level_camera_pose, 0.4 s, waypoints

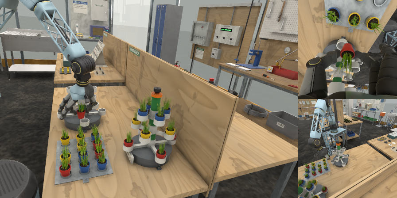R -318 490 959, -14 96 24, -87 0 -49, 39, tips 0 -32 176, 30 100 174, 0 31 178, -30 100 174. Camera 1408, 4 37 93, 99 -10 0
R421623490486596524413500451039t500500500i500500500m500500500r500500500

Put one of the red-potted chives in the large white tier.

R422629499486596524415501447025t500504499m500494498r500500499
